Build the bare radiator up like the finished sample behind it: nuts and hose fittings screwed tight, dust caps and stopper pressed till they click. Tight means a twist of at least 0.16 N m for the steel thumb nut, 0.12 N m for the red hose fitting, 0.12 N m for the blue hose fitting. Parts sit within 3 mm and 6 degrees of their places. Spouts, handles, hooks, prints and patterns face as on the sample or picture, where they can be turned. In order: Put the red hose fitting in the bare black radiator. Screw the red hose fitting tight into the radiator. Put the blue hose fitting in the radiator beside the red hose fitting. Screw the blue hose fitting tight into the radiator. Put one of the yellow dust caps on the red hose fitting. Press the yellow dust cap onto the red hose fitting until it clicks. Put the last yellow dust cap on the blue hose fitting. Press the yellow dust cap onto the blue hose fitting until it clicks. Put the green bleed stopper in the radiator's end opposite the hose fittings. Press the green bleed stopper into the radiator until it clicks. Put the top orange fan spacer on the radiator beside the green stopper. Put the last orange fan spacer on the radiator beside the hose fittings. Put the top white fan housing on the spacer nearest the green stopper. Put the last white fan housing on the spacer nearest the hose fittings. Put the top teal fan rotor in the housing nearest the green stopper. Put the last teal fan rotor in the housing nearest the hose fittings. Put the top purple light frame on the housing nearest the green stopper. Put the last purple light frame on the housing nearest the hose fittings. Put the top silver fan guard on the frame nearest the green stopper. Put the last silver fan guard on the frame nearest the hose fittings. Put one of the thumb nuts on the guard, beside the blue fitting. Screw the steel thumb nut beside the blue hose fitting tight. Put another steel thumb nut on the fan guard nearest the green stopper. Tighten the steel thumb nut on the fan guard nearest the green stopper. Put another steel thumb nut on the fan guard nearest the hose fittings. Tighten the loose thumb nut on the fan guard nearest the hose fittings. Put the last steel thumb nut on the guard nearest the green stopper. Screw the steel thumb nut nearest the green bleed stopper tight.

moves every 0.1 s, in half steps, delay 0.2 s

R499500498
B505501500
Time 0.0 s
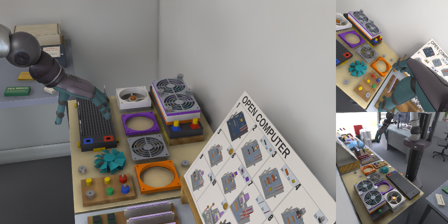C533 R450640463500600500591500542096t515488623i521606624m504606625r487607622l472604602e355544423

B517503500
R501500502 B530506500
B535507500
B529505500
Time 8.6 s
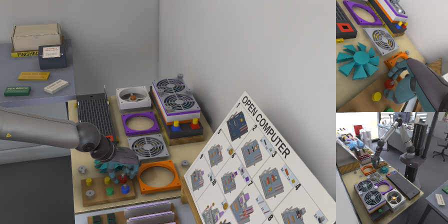C533 R473703475501600500578500562034t515523624i524571625m506571625r490540566l479539560e386610417

hold
Rt500513500i500489500m500489500
hold
Rt500511500i500488500m500488500
Rt501503498i500501499m500501499
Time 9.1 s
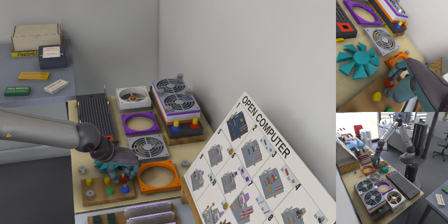C533 R473703475501600500578499562023t515528625i524566626m506566625r490540566l479539560e386610417

Rt501508497i499500499m500500498r500500498l500500498
Rt502512495i499499498m500498497r500500497l501500497
R499494498t501510497i499496499
R500482500t501510497i499494498m500494498r500500497l501501497
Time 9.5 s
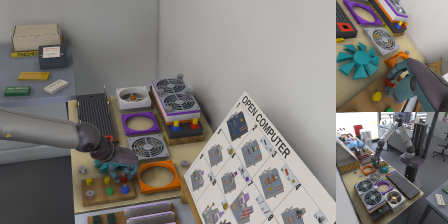C533 R473703475501600500578500562019t515530624i524564625m506565625r490540565l478539559e386609417

R500466500500498500500r500500497
R498452501500496500500l500500498
R492448519500490500500r500500497l500500498
R481454550500482500500
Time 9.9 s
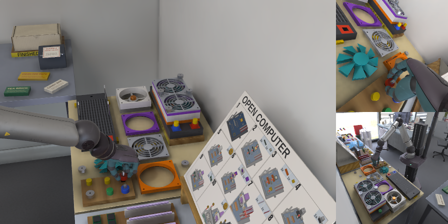C533 R473700475501600500578500563018t515531624i524564625m506564625r490540561l479540555e385609417

R470466585500476500500t500510498i499495499r500501497l500501498
R461478606500472500500
R456486619500470500500
R454490623500470500500r500501498l500501498
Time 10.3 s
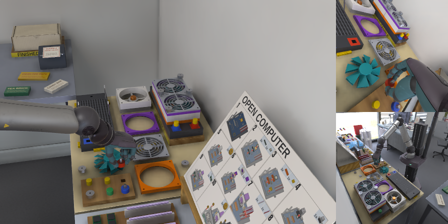C533 R470693484501600500571500570018t515531624i524564625m506564625r490541558l479541553e383608418

R454492623500470500500
R454494623501472502500
R456500616503472500500r499501499
R460508608503472500500
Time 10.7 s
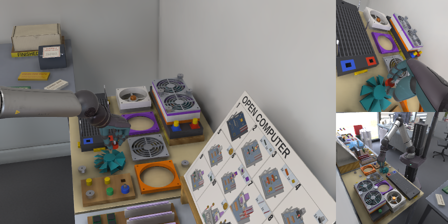C533 R463691504501600499558500581018t515531624i524564625m506564625r490542556l478542551e388607424

R468516586502476499500
R479522557500480500500
R488522530
R493514511500492500500
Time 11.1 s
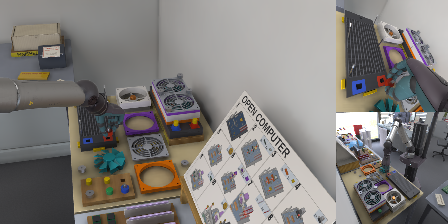C533 R457693520500600500546500589018t515531624i524564625m506564625r490542556l478542551e395608430

hold
R497500500
hold
hold
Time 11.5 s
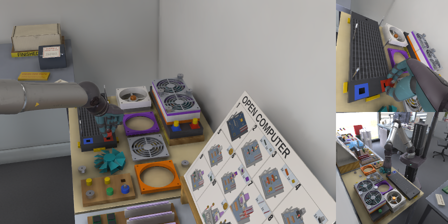C533 R456695523500600500541500591018t515531624i524564625m506564625r490542556l478542551e399610431

R498506497504502499500
R498510494506502498500
R498516494
R498516497
R499514498502500499500
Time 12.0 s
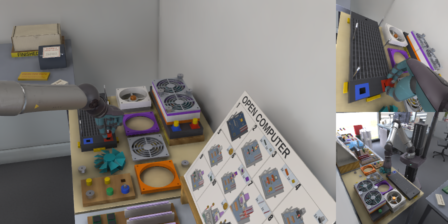C533 R456697523501600502542498591018t515531624i524564625m506564625r490542556l478542551e399610430

hold
hold
hold
R497502500498524501500
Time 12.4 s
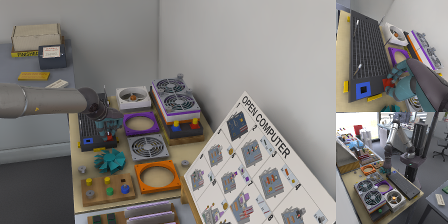C533 R456698522501600503542497591018t515531624i523563625m506564625r490542556l478542551e400611430

R497502500498546501500
R497502500497566502500e415430609
R499502498498576501500e410438619
R499502498498580501500e416452617
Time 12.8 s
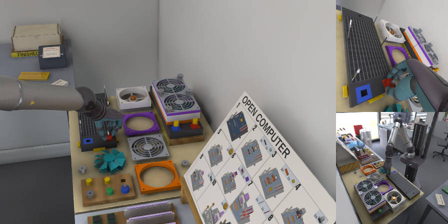C533 R456699523501600502555498584018t514531624i523563625m506564625r490542556l478542551e396607434

R499500498498580501500
R499500498498580501500
R499500498500580500500
R499500498499584498500e485496555
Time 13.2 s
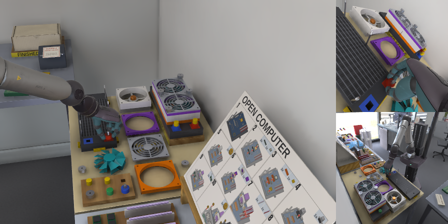C533 R456699523500600501582500558018t514531624i523563625m506564624r490542556l478542551e383598452

R499500496499598498500
R500500497499612498500
R500500497499626498500
R500500497499634498500
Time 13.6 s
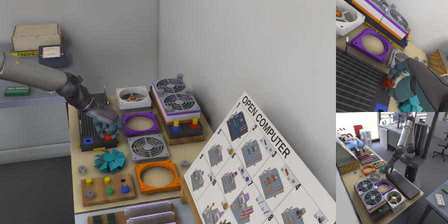C533 R456699523499600500600501507018t514531624i524564625m506565625r490542556l478542551e379597463

R499500496499636498500
R499500496497638500500
R496500495497638500500
R496500495498638501500t502511497m500496499r500501500
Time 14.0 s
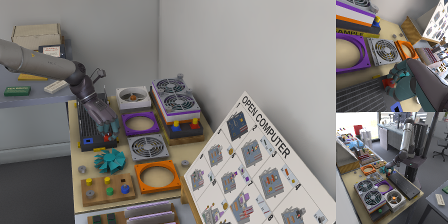C533 R456699523500600501579500438018t514531624i524563625m506564624r490542556l478542551e387601474

R496498495498638501500
R496498495498638501500
R496500495498638501500
R496500495498634501500e547554544
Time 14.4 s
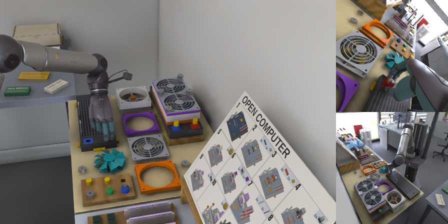C533 R456699523500600501513500401018t515530625i524563625m506564625r490543556l478542551e397609486

R496498495500618503500e528544542
R498498497500594503500e511532540
R496498498498560501500
hold
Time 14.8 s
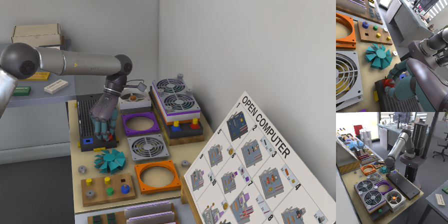C533 R456699523500600500445500417018t515530625i523563625m506563625r490543556l478542551e405618494

R496498498500512500500
hold
hold
hold
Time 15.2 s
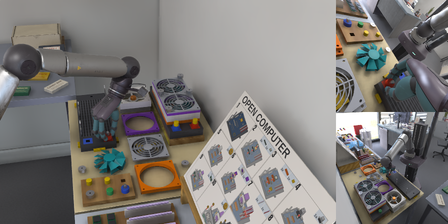C533 R456699523500600499430499429018t515530625i523563625m506563625r490543556l478542551e405620497

R499498498t500506499i500498500m500499500
R500496500501496502500t501500500i500499500m500499500e494504512
R500496500501480502500t500498500i500502500m500502500e483500521
R500496500500456500500t500496500i500504500m500504500
R500496500500422500500t500491500i500509500m500509500r500499502l500499501
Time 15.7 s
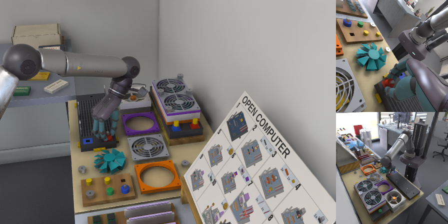C533 R456698523500600500430499428020t515529625i524563625m506564625r490543556l478542551e405620497

R499496498500394500500t500493500i500509500m500508500r500500504l501497503
R499496498500374500500i500505500m500504500r500499503l500499504
R499496498500364500500i500501500r500498506l500499503
R499498498499362498500l500501504
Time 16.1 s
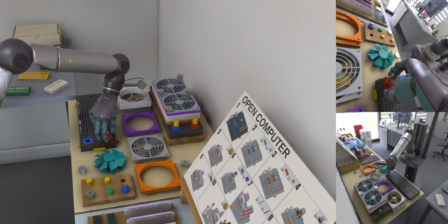C533 R456698523500600500467500405036t515521625i524573625m506572625r490542559l478540553e399617499

R499498498499360498500r500500503l501499505e434438432
R497498500499360498500r500500502
R499498498500360500500t500501500r500500502
R497498500500362500500
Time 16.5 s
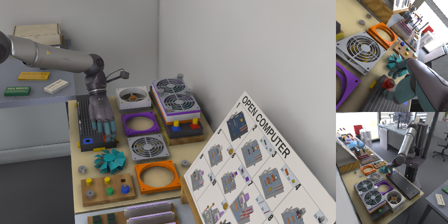C533 R456698523500600500543500410037t515521625i524573625m506572625r490541563l478539558e388607493

R496498498502364499500r500500502
R496498498502370499500r500500501
R496498498502378499500
R498498497502392499500
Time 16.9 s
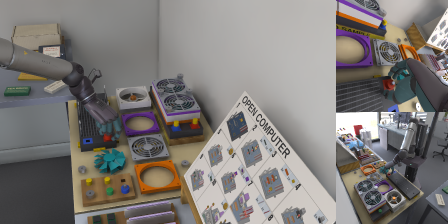C533 R456698523499600499594500466036t515521625i524572625m506572625r490540566l479539559e379599478

R498496497502406499500
R500496497503418498500
R502496496502424499500e524502443
R505498496502428499500
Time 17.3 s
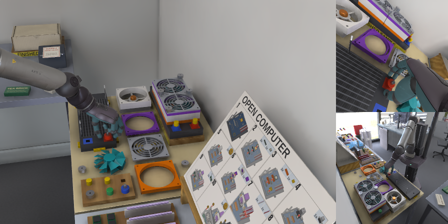C533 R456698523499600499598501521036t515521625i524572625m506572625r490540566l479539559e374596468

R503498495502428499500
R502496496502428499500
R500496497503426500500
R499496498503412500500
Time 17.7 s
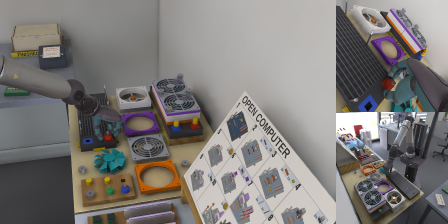C533 R456699523500600499578501563036t515522625i524572625m506572625r490540566l479539559e379597459

R500496500503390500500
R502494499503374500500
R502494496503364500500
R502496496503362500500e637622451
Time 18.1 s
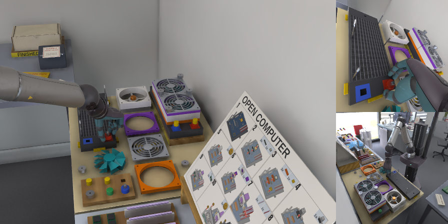C533 R456699523499600499537501593036t515522625i524572625m506572625r490540566l479539559e393604442

R500500497503360500500
R499502498500360500500
R499502498500360500500
R499504498498360501500
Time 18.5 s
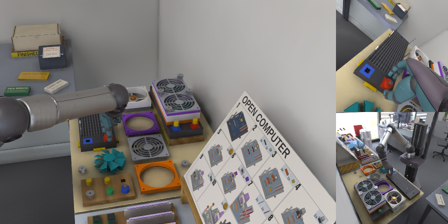C533 R456698523500600501461499592036t515522625i524572625m506572625r490540566l479539559e416622431

R497502500498362501500
R497502500497378500500
R497500500497398500500
R497500500497432500500
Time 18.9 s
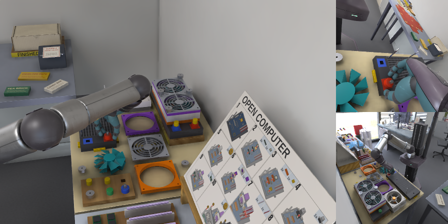C533 R457698523500600502407499538036t515522625i524572625m506572625r490540566l479539559e431637442

hold
R497500500497486500500
hold
hold
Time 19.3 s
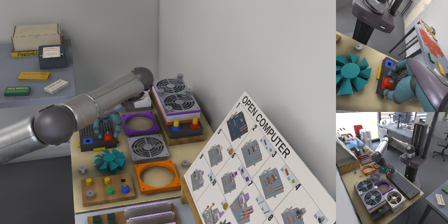C533 R456698523499600501400499502036t515522625i524572625m506572625r490540566l479539559e435642454

hold
Rt500510500i500490500m500491500
R499500498499502498500t500513500i500488500m500489500
R499500498499506498500t500513500i500487500m500488500
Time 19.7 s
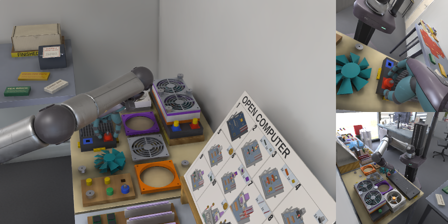C533 R456698523499600500400499501035t515522625i524572625m506572625r490540566l479539559e435642454

R499500498499512498500t500502499i500499499m500500499
R499500498500530497500t501506497i499498498m500500498r500500498l500500499
R499500498500554497500t501511496i498496498m500498498r500500497l501500497
R499498498502584499500e477474429
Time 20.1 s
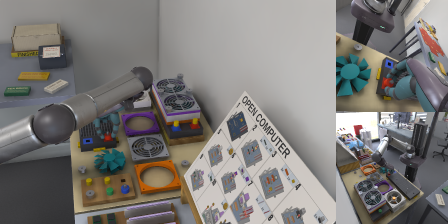C533 R456698523500600499400500503019t515529626i525563626m507563626r490540566l479539559e435641454

R497498500500610500500i499494498m500496499r500500497l501501497
R497498500501626502500t502511497i499493498r500500497l501500497
R497498500501634502500
R499496498503636500500i499494499r500500497l500500498
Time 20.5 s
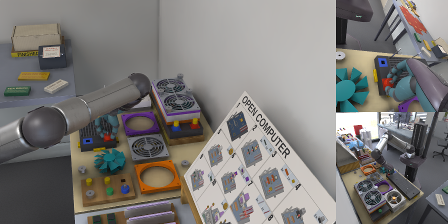C533 R456698523501600499413501550018t515530624i524564625m507563624r490540562l479540556e431637444

R500496500502638499500
R498498501502638499500r500501497l500501498
R498498501502636499500
R498498501502636499500
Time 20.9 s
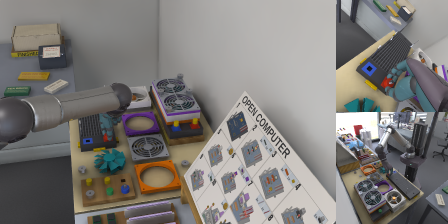C533 R456698523500600499472501596018t515530624i524563625m507563624r490540559l479540554e417624432

R498500501502632499500i499496499r500501498l500501499
R498498501500616497500
R498498501500596497500
R498496501500580497500t504512497m499498500r499501499l500501499
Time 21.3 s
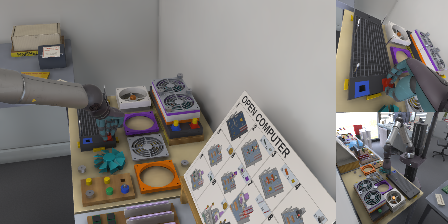C533 R456699523498600499546502589018t514529624i524563625m507562624r490541557l479541552e396605440

R498496501500572497500e433478580
R498496501500570497500
R500498503499570498500
R500498503499570498500
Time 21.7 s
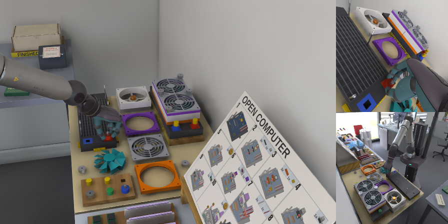C533 R456699522499600500582501558018t514530624i523563625m506562625r490542556l478542551e380597457

R500498503499576498500
R500498503499590498500
R501498502499606498500
R502498503498620497500
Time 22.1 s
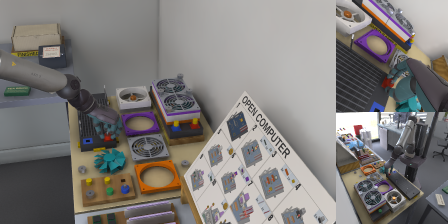C533 R456699522498600501597502526018t514530624i523563626m506563625r490542556l478542551e374596466

R502496503496630498500i499494498r500501500
R502498503496634498500
R501498502497636500500
R498498501497636500500
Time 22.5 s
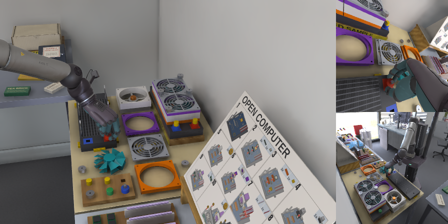C533 R456698523499600502589502455018t514530624i523563625m506563625r490543556l478542551e377598477

R498498501497638500500e568560581
R498498501496638501500
R500498500497636502500
R499498498498636501500
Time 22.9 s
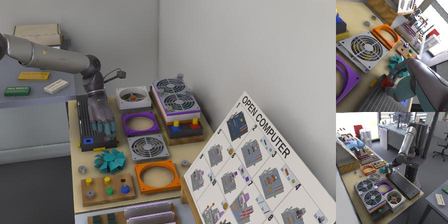C533 R456699523500600502541502409018t514530624i523563625m506563625r490543556l478542551e386606491

R499498498498632501500
R499498498498616501500
R499498498500594503500
R499498498500560503500
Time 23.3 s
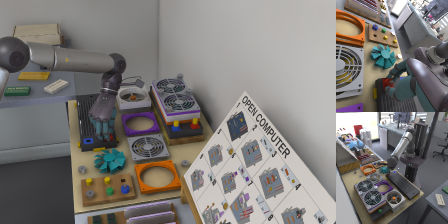C533 R456699523502600501458501409018t515530624i523563625m506563625r490543556l478542551e397616499

hold
hold
hold
hold
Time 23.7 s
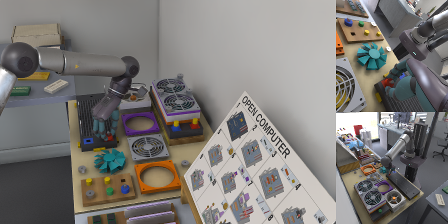C533 R456699523501600500430501429018t515530624i523563625m506563625r490543556l478542551e403620500

R498498497t502509498i500496499m500498499
R496498495500496500500t501503500i500498500m500499500
R496498495500478500500t500499500i500501500m500501500
R496500495500456500500t500497500i500504500m500504500e486486495
R498500497500424500500t500496500i500506500m500506500
R499500498500396500500t500493499i500508500m500508500r500498504l500498504
